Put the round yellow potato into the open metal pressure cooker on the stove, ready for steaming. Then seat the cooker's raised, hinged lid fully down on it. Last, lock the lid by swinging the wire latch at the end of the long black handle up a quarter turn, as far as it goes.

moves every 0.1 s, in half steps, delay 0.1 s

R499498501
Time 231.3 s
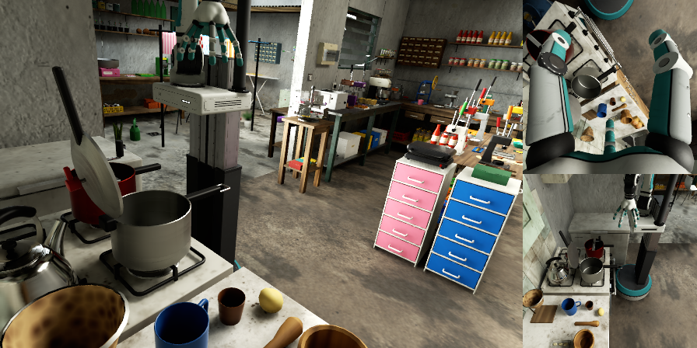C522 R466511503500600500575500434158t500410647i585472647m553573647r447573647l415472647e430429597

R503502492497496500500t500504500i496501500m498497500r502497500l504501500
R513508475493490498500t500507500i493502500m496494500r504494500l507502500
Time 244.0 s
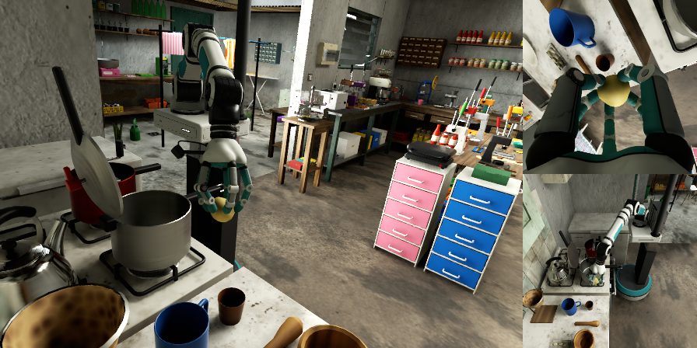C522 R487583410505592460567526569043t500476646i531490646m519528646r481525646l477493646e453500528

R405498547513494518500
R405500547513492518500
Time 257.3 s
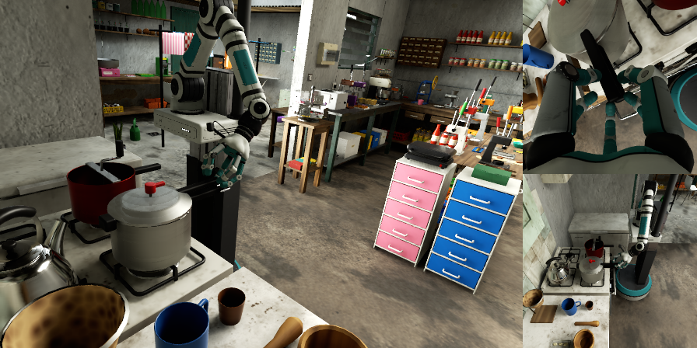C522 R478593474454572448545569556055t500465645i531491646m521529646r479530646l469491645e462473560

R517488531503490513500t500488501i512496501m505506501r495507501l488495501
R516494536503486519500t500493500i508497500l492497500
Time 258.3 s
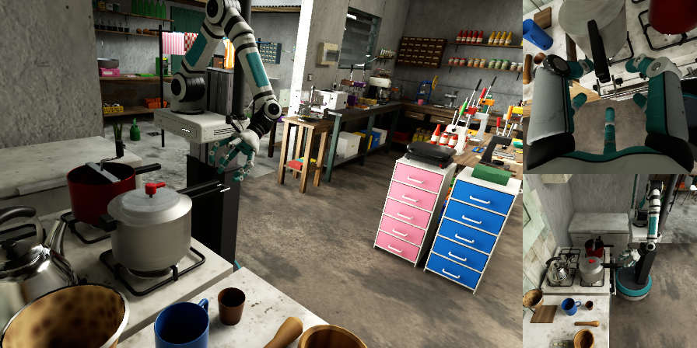C522 R484591486449564442517573566084t500450646i547484647m530541647r471541647l453485647e466472567

hold
R499500499
R497500497
hold
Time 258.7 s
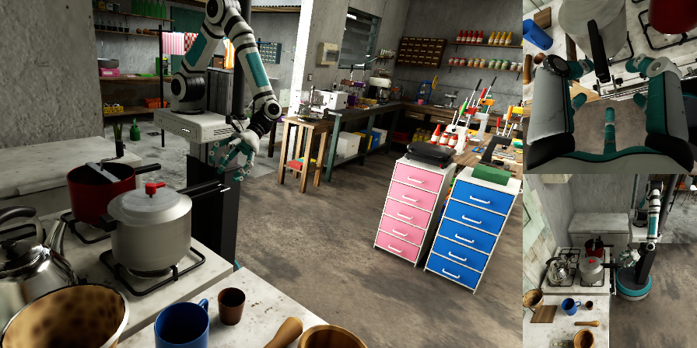C522 R484591486449564442517573566084t500450646i547484647m530541647r471541647l453485647e467473566

hold
hold
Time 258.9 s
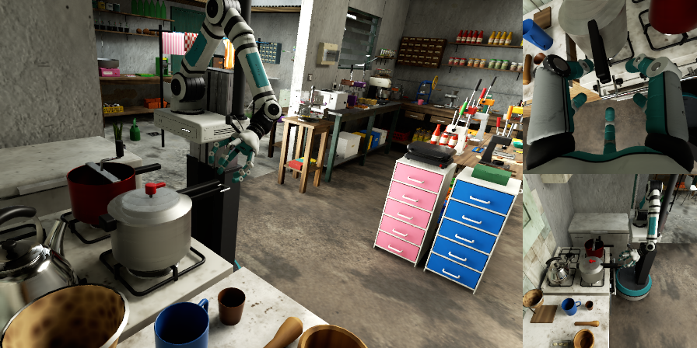C522 R484591486449564442517573566084t500450646i547484647m530541647r471541647l453485647e467473566

R493514498
R491530492
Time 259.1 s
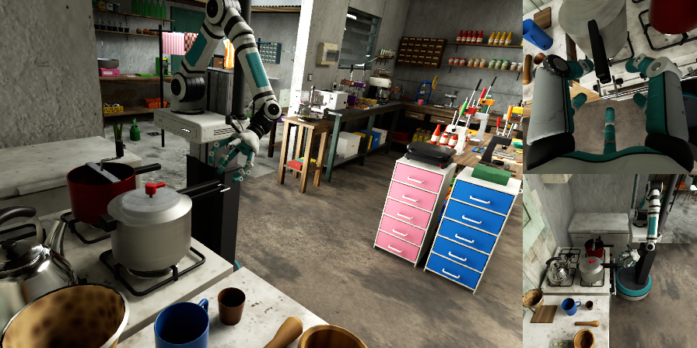C522 R484591486449564442517573566084t500450646i547484647m530541647r471541647l453485647e467473566

R485536486
R480530480501500499500
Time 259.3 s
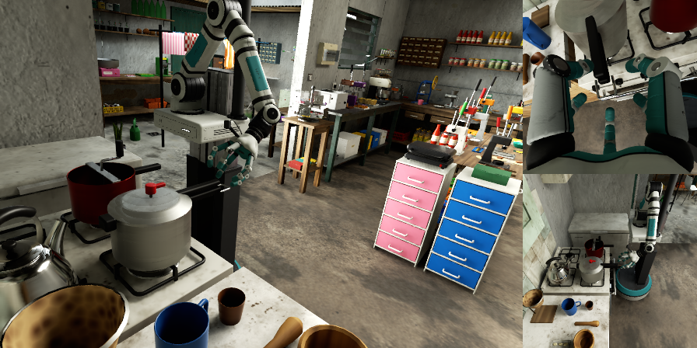C522 R483595485449564442517573566084t500450646i547484647m530541647r471541647l453485647e468474564

R476514476
R474498477
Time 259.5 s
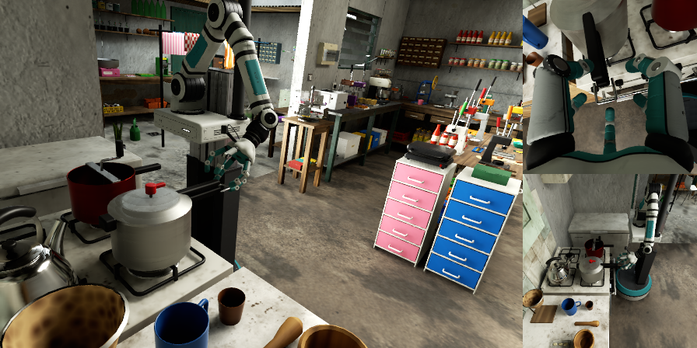C522 R481598482449564443517573567084t500450646i547484647m530541647r471541647l453485647e468476562

R485482486
R496470498
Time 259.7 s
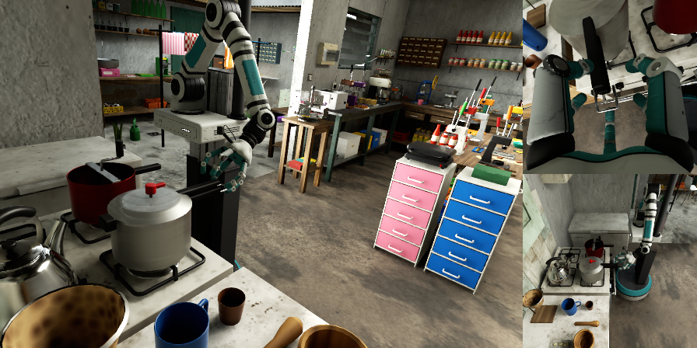C522 R478598480449565443517572567084t500450646i547484647m530541647r471541647l453485647e467476560

R500464503
R499462501r500498500
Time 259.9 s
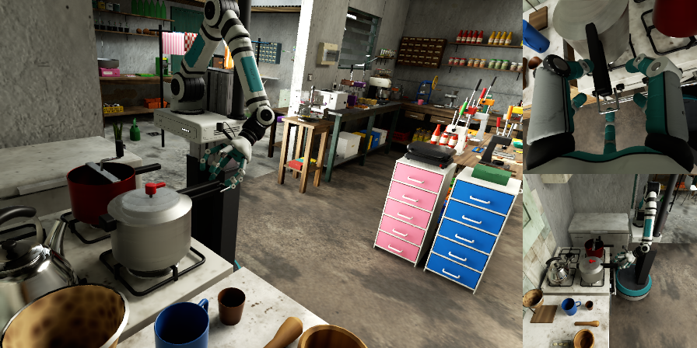C522 R478594480450565443517573567085t500450646i547484647m530541647r470542647l453485647e466475562

R493464495
R489466491r501497500
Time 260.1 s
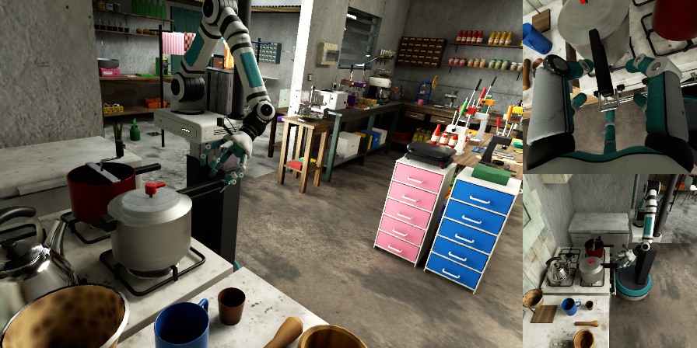C522 R478591480450565443517573567086t500450646i547484647m530541647r470543647l453485647e464473563

R487470488r501496500
R485474486
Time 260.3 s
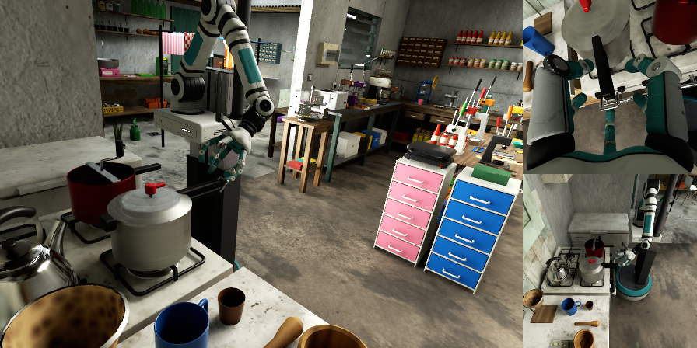C522 R477587478450565443517572567086t500450646i547484647m530541647r470543647l453485647e462471564

R485480486r502495499
R485488489
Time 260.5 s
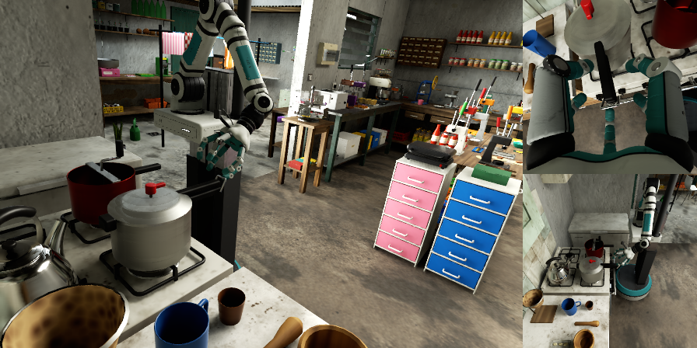C522 R476585477450565443517572567085t500450646i547484647m530541647r470542647l453485647e460470565

R488492489r502496499
R488494489
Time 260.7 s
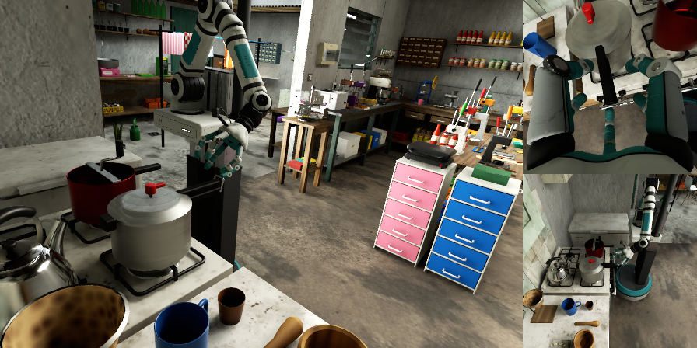C522 R475584476450565443517572567084t500450646i547484647m530541647r470540646l453485647e459470565

R488494489
R489494491
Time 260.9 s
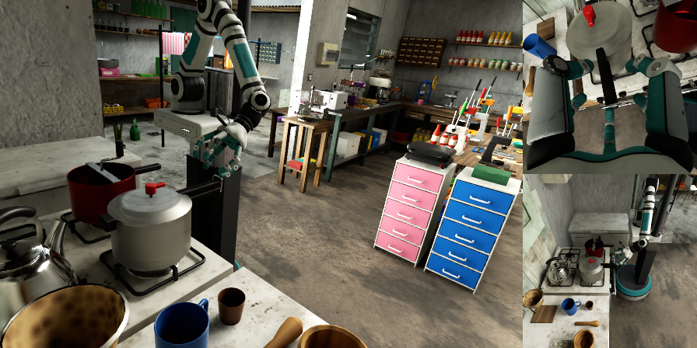C522 R474584474450565443517572567084t500450646i547484647m530541647r470541646l453485647e459470565

R493496495
Rr502496500
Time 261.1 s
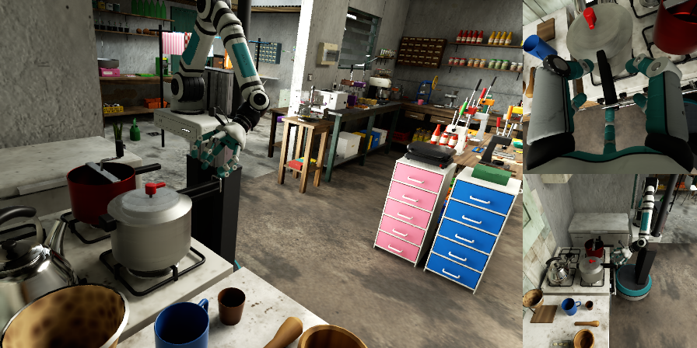C522 R473583473450565443517572567085t500450646i547484647m530541647r470542646l453485647e458470565

hold
Rr503495500
R499498501t500498500i502499500m501502500r502496500l498499500
R508492515t500495500i506498500m503504500r499499500l494498500
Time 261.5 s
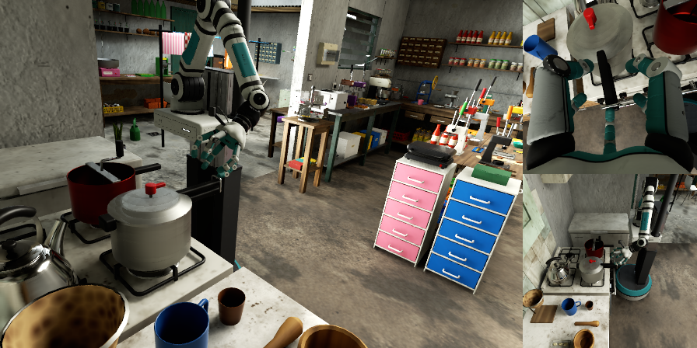C522 R473583473450565443517572567085t500450646i547484647m530541647r470542647l453485647e458470565

R521484530t500491500i509497500m505507500r496503500l491497500
R536468543t500490500i510497500m506509500r493509500l489497500
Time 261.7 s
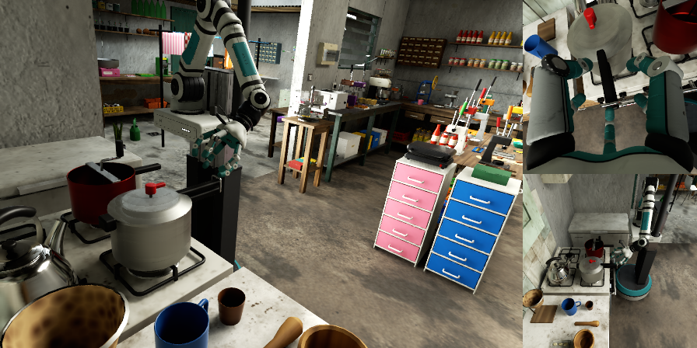C522 R474582475450565443517572567088t500447646i550483647m531543647r470540647l450483647e458469565

R542452551t500492500i508498500m505507500r494510500
R541438549
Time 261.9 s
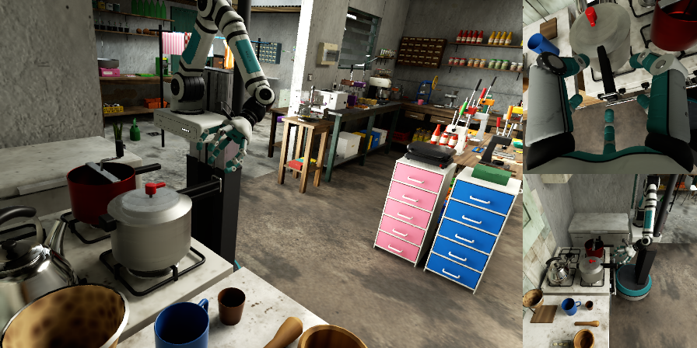C522 R478578480450564442517573567101t500440646i556481647m535548647r466546647l443482647e458468568

R537432545l498499500
R528442534
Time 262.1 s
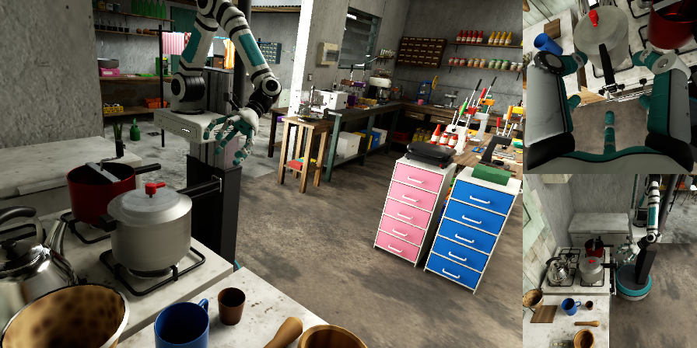C522 R483571485450564442517573566108t500437646i559481647m536550647r464550647l441481647e457466573

R517460522500502500500
R506480510
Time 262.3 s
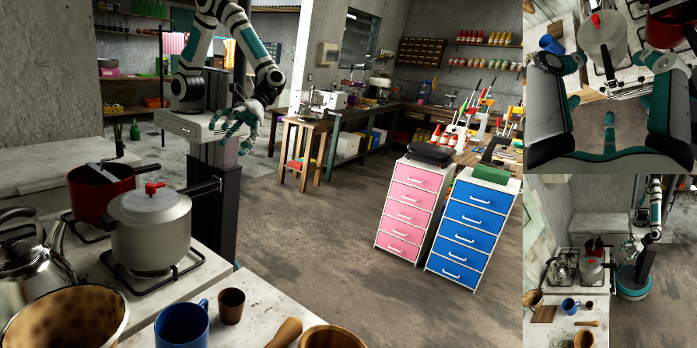C522 R486566488450564442517573566109t500437646i560481647m537551647r463551647l441481647e455464577

hold
hold
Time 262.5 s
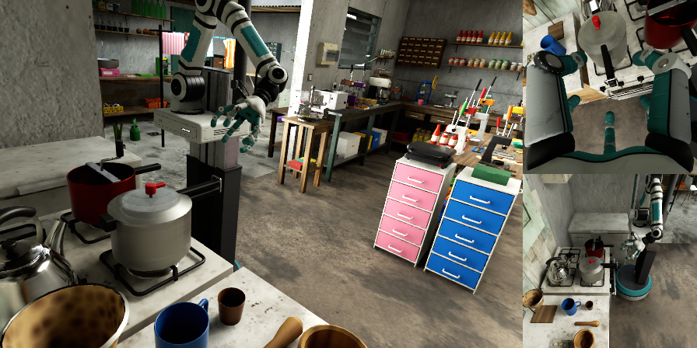C522 R487564489449564443517573566109t500437646i560481647m537551647r463551647l441481647e455464578

hold
hold
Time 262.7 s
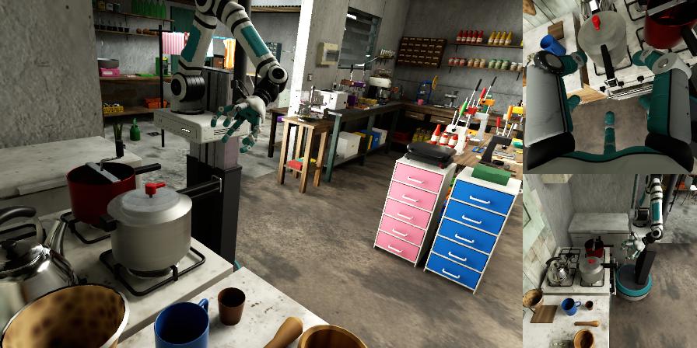C522 R487564489449564443517573566109t500437646i560481647m537551647r463551647l441481647e455464578

hold
R499498501
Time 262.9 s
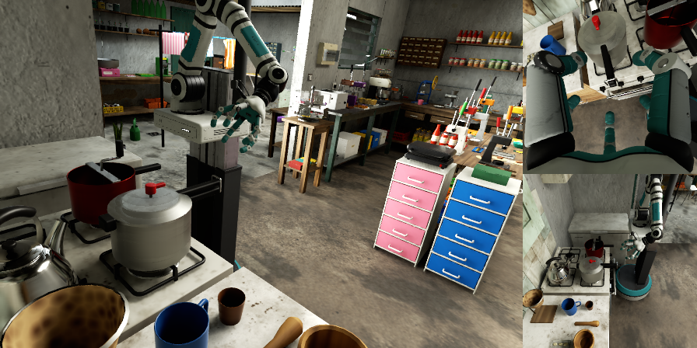C522 R486564489449564443517573566109t500437646i560481647m537551647r463551647l441481647e455464578

hold
hold
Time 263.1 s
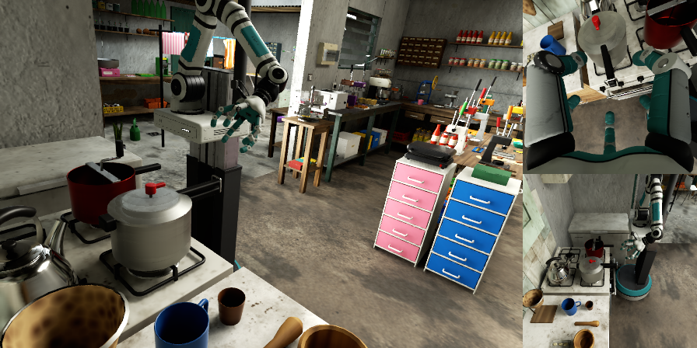C522 R487564489449564443517573566109t500437646i560481647m537551647r463551647l441481647e455464578

done
